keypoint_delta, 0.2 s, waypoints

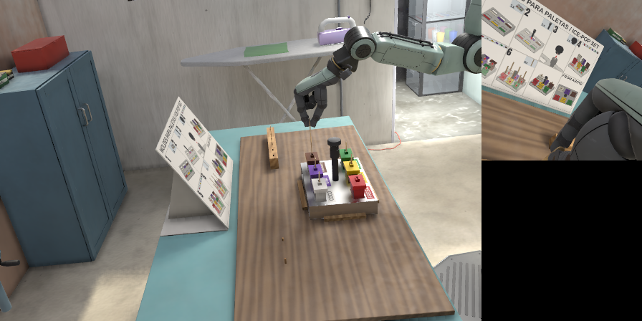R 140 513 1264, -9 100 2, -91 -9 40, 0, tips 20 46 148, 23 62 150, 8 54 75, -14 52 68. Base. Camera 724, -5 44 90, 99 12 0

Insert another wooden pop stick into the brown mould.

R501509500499500501499500501t501508498i501490496m500500500r500500500 B500500500
